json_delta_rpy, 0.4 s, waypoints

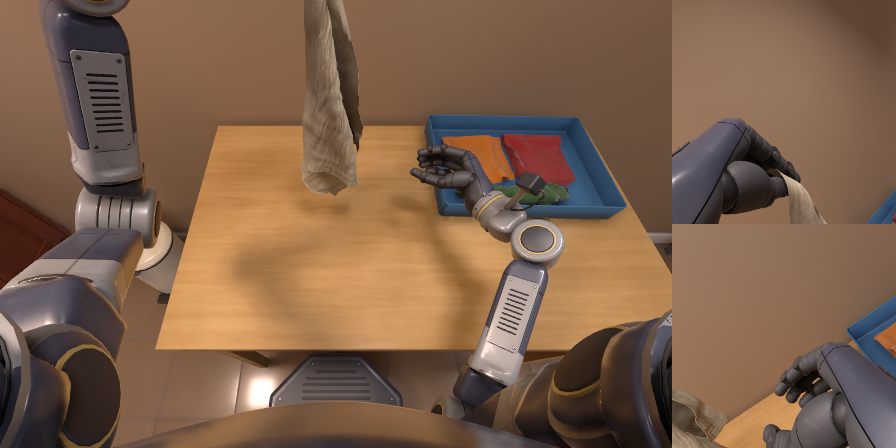R 485 -163 1085, 41 89 -21, 91 -42 0, 30, tips 15 24 124, 21 69 125, 4 70 125, -12 70 121, -28 72 109. L 534 21 1367, 33 -67 -66, -66 34 -67, 0, tips 14 -48 124, 22 -52 126, 4 -49 125, -13 -47 121, -28 -49 110. Base. Head 0 60. Camera 100 0 1521, 50 0 -87, 0 -100 0

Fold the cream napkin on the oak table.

{"right": {"position": {"x": -0.3, "y": 7.8, "z": 4.6}, "rotation": {"roll": 0.8, "pitch": -0.2, "yaw": -1.5}, "thumb": {"thumb_x": 0.1, "thumb_y": -0.2, "thumb_z": 0.0}, "index": {"index_x": 0.0, "index_y": 0.1, "index_z": 0.0}, "middle": {"middle_x": -0.9, "middle_y": -0.3, "middle_z": 0.1}, "ring": {"ring_x": 0.0, "ring_y": 0.4, "ring_z": 0.1}, "little": {"little_x": 0.3, "little_y": 0.4, "little_z": 0.0}}, "left": {"position": {"x": 0.1, "y": -0.2, "z": 0.0}, "thumb": {"thumb_x": 5.1, "thumb_y": -28.1, "thumb_z": -13.7}, "index": {"index_x": -3.0, "index_y": 21.0, "index_z": -9.3}, "middle": {"middle_x": 0.6, "middle_y": 7.7, "middle_z": -4.0}, "ring": {"ring_x": 0.0, "ring_y": 0.1, "ring_z": 0.0}, "little": {"little_x": 0.0, "little_y": -0.6, "little_z": 0.0}}}
